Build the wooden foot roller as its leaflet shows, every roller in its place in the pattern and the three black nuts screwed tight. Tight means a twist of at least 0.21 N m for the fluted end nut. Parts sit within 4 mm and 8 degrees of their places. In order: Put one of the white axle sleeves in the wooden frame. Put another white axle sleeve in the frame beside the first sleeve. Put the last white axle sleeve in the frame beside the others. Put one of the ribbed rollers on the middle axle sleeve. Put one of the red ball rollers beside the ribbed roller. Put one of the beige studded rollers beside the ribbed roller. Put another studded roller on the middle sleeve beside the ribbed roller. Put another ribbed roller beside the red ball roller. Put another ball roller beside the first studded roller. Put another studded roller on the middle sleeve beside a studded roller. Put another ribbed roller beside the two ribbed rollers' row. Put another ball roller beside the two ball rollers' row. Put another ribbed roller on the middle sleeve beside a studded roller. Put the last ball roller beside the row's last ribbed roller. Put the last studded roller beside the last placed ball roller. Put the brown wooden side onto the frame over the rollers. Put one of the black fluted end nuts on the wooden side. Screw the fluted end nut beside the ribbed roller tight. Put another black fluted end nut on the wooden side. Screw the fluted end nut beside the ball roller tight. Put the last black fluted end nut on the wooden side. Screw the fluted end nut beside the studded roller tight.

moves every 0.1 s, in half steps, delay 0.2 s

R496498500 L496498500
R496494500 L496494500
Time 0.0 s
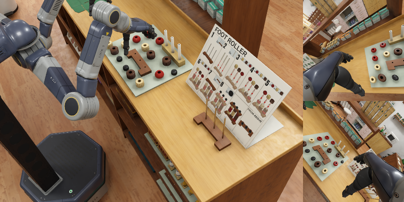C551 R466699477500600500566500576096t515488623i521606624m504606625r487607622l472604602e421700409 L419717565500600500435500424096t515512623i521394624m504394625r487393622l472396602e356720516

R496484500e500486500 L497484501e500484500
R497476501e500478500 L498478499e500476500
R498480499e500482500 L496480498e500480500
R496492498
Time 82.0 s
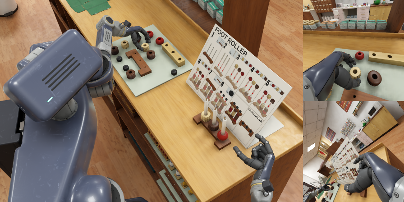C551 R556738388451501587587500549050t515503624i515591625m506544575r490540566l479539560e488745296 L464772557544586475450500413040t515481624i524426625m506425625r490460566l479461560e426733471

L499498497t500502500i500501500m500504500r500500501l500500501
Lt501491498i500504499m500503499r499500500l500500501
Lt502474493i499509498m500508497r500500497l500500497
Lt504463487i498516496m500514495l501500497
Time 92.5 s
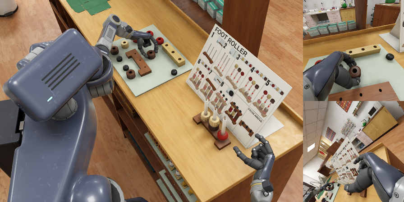C551 R556738388451501587587500549050t515503624i515591625m506544575r490540566l479539560e488744296 L472773542529587459418500443040t515480624i524425625m506425625r490460566l479461559e420726475

Lt503469491i498517496m500516495r500500497l500500497
Lt503465487i498518495m500517494
Lt503469490i498516496m500515495r500500497l501500497
L498494499t502473491r500500497
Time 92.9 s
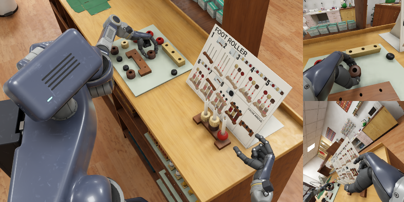C551 R556738388451501587587500549050t515503624i515591625m506544575r490540566l479539560e488744296 L472773542529587460418500442034t515477624i524428625m506428625r490460563l479460557e420726475

L498478499t502476493i499514497m500514496l501499498
L500458496500502500500t501479495i499512498m500511497r500500497l500500498
L509436480498510499500t501482495i499510498m500510497l500500498
L523426458498518499500t501484496i499509498m500508497r500499497l500500498e488496500
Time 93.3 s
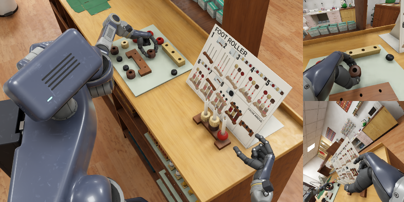C551 R556738388451501587587500549050t515503624i515591625m506544575r490540566l479539560e488744296 L472769542529587459418500443034t515478624i524429625m506428625r490460560l479460554e419726475

L544440428500528500500t501487497i499507498m500507498l500499498e494508494
L562460404499538502500i499507499r500499498e507516490
L571468395498544499500t501485497r500499498l500499499e517514493
L571470395498544499500t501482496i499509498m500508498l500499499
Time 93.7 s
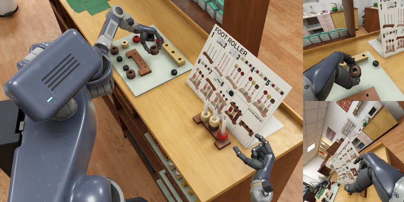C551 R555738388451500587587500549050t515503624i515591625m506544575r490540566l479539560e488745296 L481757528519587454408500460035t515479624i524429625m506428625r490459557l478459552e418727474

L569472394498544499500m500509498r499499499
L570470392498544499500t502483496r499498499
L570470392500544500500i498508498e536500508
L569470394500544500500e542496511
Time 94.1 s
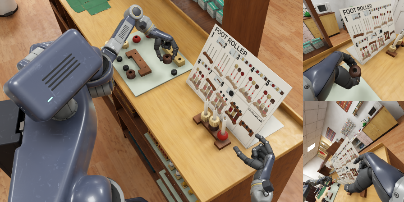C551 R556738388451501587587500549050t515503624i515591625m506544575r490540566l479539560e488745296 L498750503501587450400500497035t515479624i525429625m507428625r490457556l478458551e424730473

L569470394498542499500t501484497m499508498e551494512
L569468394498542499500e557490513
L567468393498544499500e566484513
L568470391498542499500e574482511
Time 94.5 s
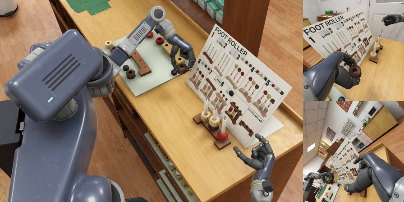C551 R556738388451501587587500549050t515503624i515591625m506544575r490540566l479539560e488745296 L511744483487587452403499525035t515479624i524429625m506429625r490457556l478458551e434728476

L568470391498542499500e582478508
L568470391501542498500e589472503
L567470393501542498500e598466496
L567470393498542499500e604462488
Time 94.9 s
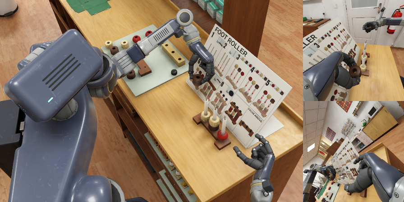C551 R556738388451501587587500549050t515503624i515591625m506544575r490540566l479539560e488745296 L528737457470587460419500559035t515479624i524429625m506429625r490457556l478458551e452723478

L568470391498542499500e610456478
L567470393501542498500
L561472401501538498500
L550478413498532499500
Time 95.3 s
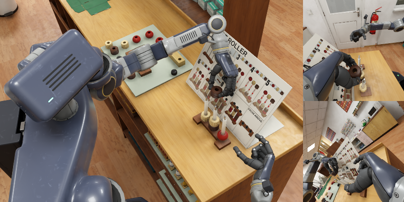C551 R556738388451500587587500549050t515503624i515591625m506544575r490540566l479539560e488745296 L543731435459586471442500581035t515479624i524429625m506429625r490457556l478458551e475714473

L533496440498522499500
L517512468501512498500
L504512489
hold
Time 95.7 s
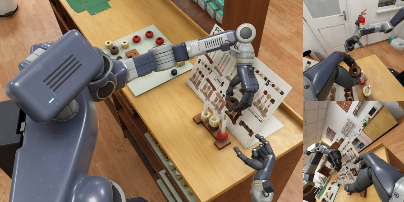C551 R556738388451500587587500549050t515503624i515591625m506544575r490540566l479539560e488745296 L550731424455587477455500589035t515479624i524429625m506429625r490457556l478458551e489708465

hold
L498498499
L496498498
L485500490
L471502482
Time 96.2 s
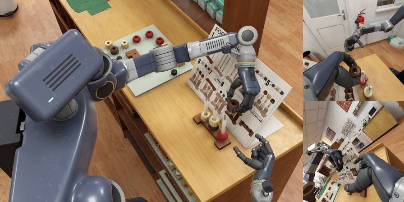C551 R556738388451500587587500549050t515503624i515591625m506544575r490540566l479539560e488745296 L549731424456587477454500589035t515479624i524429625m506429625r490457556l478458551e489708464

L465512481e476524510
L468524483e478524506
L481538489e485524499
L493544496e492520493
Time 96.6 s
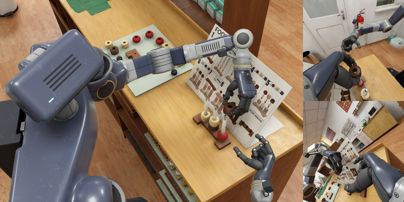C551 R556738388451500587587500549050t515503624i515591625m506544575r490540566l479539560e488745296 L544733421456587477454500589035t515479624i524429625m506429625r490457556l478458551e484714466

L496544498e497516494
L498542499
L498550499t500484497i499507499
L496560498
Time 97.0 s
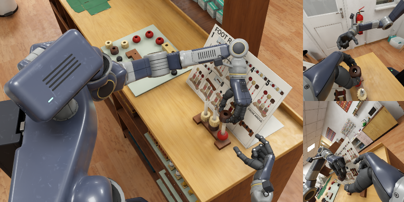C551 R556739388451500587587500549050t515503624i515591625m506544575r490540566l479539560e488745296 L543743420456587477454500589035t515479624i524429625m506429625r490457556l478458551e482718465

L498568499
L498568499t500488498i500506499m500506498
L498556499t500496499i500502499m500502499
L498538499t500501500i500499500m500499500
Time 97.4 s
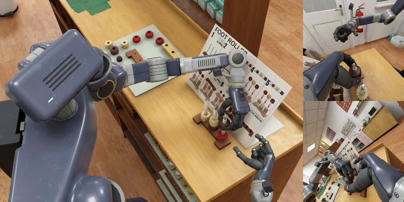C551 R556738388451500587587500549050t515503624i515591625m506544575r490540566l479539560e488745296 L543757420455586477454500589035t515479624i524429625m506429625r490457556l478458551e480723462

L498518499t500502500i500498500m500498500
Lt500503500i500497500m500497500
L497502501500500500500t500503500
Lt500504500m500498500
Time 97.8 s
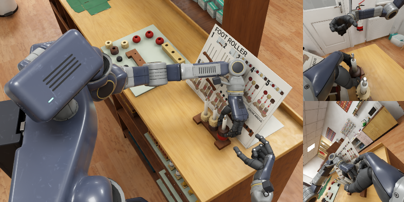C551 R556738388451500587587500549050t515503624i515591625m506544575r490540566l479539560e488745296 L543764420456587477454500589038t516480624i524427625m506427625r490457556l478458551e480725461

Lt499504500
hold
L495496502t499505500
L495480502e500490509
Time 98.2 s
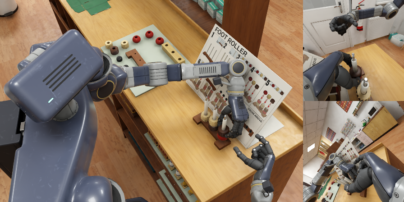C551 R556738388451500587587500549050t515503624i515591625m506544575r490540566l479539560e488745296 L543764419455587477455500589041t516481624i524425625m506424625r490457556l478458551e480725461

L495458502t499504500
L496426503t500503500
L496402500t500499500r500501502l500501501
L495386502t500497500i500499500r500502506l500501503
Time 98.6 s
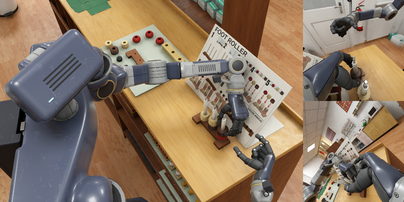C551 R556738388451500587587500549050t515503624i515591625m506544575r490540566l479539560e488745296 L542755420455587477454500589046t515485624i524425625m506424625r490457556l478458551e480722463

L492384511500496500500t500502500i500494500m500494500r500501504e510456524
L479420548500476500500r501503504l501502506e471480541
L461464588500458500500m501496500r501502504l501501503e426514548
L450496612497446501500l500500503e399536543
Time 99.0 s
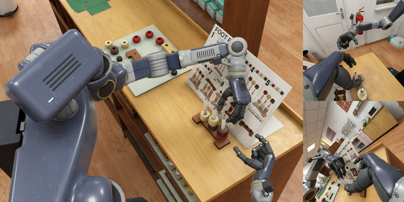C551 R556738388451500587587500549050t515503624i515591625m506544575r490540566l479539560e488745296 L541734422457587476451500587049t515485624i524421625m506421625r490458560l478459554e479715469

L448514617499444502500r500500502l500500502e392540530
L449520615500444500500r500500502e397538517
L450520612500442500500r499499502l501501502e403534506
L450520612500442500500e410530499
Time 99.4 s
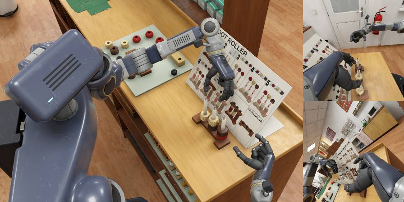C551 R555738388451501587587500549050t515503624i515591625m506544575r490540566l479539560e488745296 L532734446470587460421500561053t515487624i524419625m507419625r491461564l478461558e456724476

L448520613502444501500e421526491
L448520613502444501500e430522487
L449520611500442500500e438518484
L449520611500442500500e445516484
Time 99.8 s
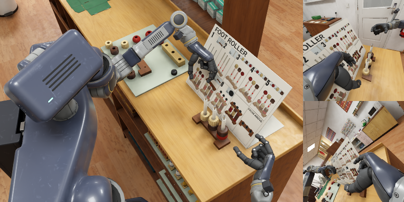C551 R556738388451501587587500549050t515503624i515591625m506544575r490540566l479539560e488745296 L520739474492587451401501516053t515487624i524419625m507419625r490460566l479461560e437730474

L449518611502444501500e454512484
L450518609502444501500e461510483
L450520609502442501500e467508485
L450520609500442500500e473508487
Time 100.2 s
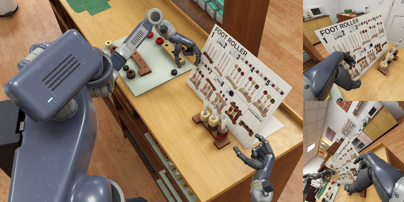C551 R556738388451501587587500549050t515503624i515591625m506544575r490540566l479539560e488745296 L510744498514586452404500473053t515487624i524419625m507419625r490460566l479461560e426733470

L450518609500442500500e482506490
L450518609502442501500e500510488
L451518607502444501500e505508491
L452520606502444501500e501502498
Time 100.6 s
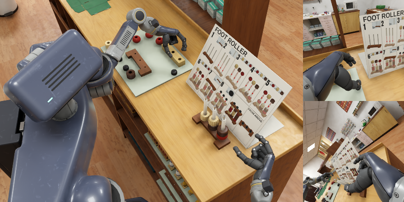C551 R556738388451501587587500549050t515503624i515591625m506544575r490540566l479539560e488745296 L501748520531586460421500438053t515487624i524419625m507419625r490460566l479461560e422735467

L452518606502442501500e498496504
L452518606502442501500e501492510
L453518607502442501500e506488515
L459522596502448501500e510488515
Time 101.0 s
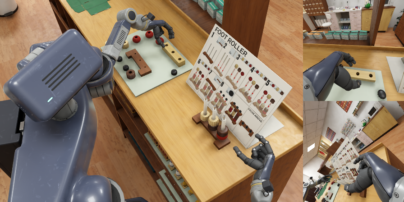C551 R556738388451501587587500549050t515503624i515591625m506544575r490540566l479539560e488745296 L489753548546586479459499409053t515487624i524419625m507419625r490460566l479461560e422734468

L469526579503456499500e513488514
L480530549503472499500e512496507
L491530520502486501500
L498520504
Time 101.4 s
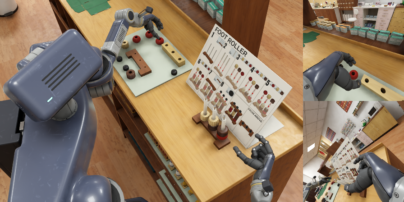C551 R556738388451501587587500549050t515503624i515591625m506544575r490540566l479539560e488744296 L482759566550586494489500401053t515487624i524419625m507419625r490460566l479461560e424732471

hold
hold
hold
L505514496
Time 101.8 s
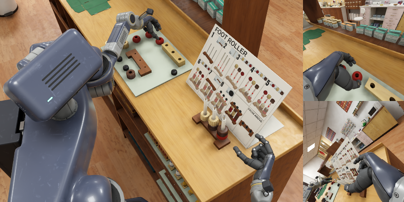C551 R556738388451500587587500549050t515503624i515591625m506544575r490540566l479539560e488745296 L481762566550587496492500400053t515487624i524419625m507419625r490460566l479461560e425733471

L506530494
L503538495
L500538496t500496500i500504500m500504500
L499534497t500488500i500511500m500511500
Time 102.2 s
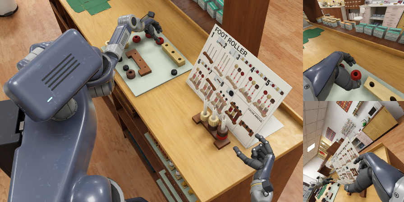C551 R556738388451500587587500549050t515503624i515591625m506544575r490540566l479539560e488745296 L483768566550587496492500400053t515487624i524419625m507419625r490460566l479461560e426734469

L498524499t501490499i499505500m500504499r500500499l500500499
L499512497t500499500i500502500m500502500r501500500l500499500
L499504497t500498500i500502500m500503500
Lt501484497i499510499m499511498r500500499l500500499
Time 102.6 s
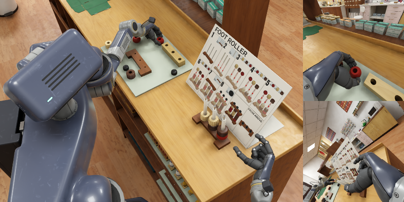C551 R556738388451501587587500549050t515503624i515591625m506544575r490540566l479539560e488745296 L483773566550587496492500400040t516480624i524426625m507425625r490460565l479461559e427735469

Lt503469490i498517496m499517494r500500497l500500497
Lt503464487i498518495m499518493l501500497
Lt503468489i498516495m500516494r500500497l501499497
L497496496t502470491i498516496m500516495r500500497
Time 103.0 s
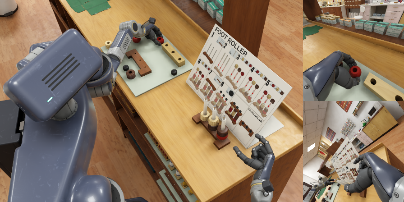C551 R556738388451500587587500549050t515503624i515591625m506544575r490540566l479539560e488745296 L483774566550587496492500400035t516478624i524429625m506428625r491460563l479460557e427735468

L496480498t501473492i498514496m500515495l500500498
L500458496500502500500t501476493i499513497m500513496r500500497l500500498
L506434481501510498500t501480495i499511498m500511497l500500498
L514426458501518498500t501482496i499509498m500510497r499499497l500499498e480498498
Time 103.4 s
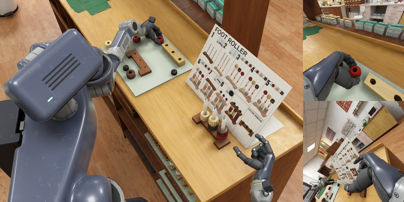C551 R556738388451501587587500549050t515503624i515591625m506544575r490540566l479539560e488745296 L483770566550587495491500400035t515478624i524429625m506427625r491460560l479460554e427735469

L526438428500530500500t500484496i498508498m500509497l500499498
L538456400500542500500t500485497m500509498
L544466390500548500500r500499499l500499498e509524475
L547466389500548500500t501481496i499509498m500510497l500499499
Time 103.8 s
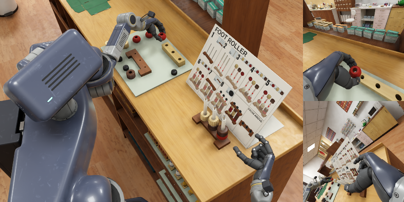C551 R555738388451500587587500549050t515503624i515591625m506544575r490540566l479539560e488745296 L488757551548587486471501404036t515479624i524429625m506427625r490459557l478459552e423737466

L547466389500548500500t502479495i499510498m500511497r500499499
L547468389498550499500r500499499
L546468386498550499500i499509498r500498499
L546466386498548499500e508500502
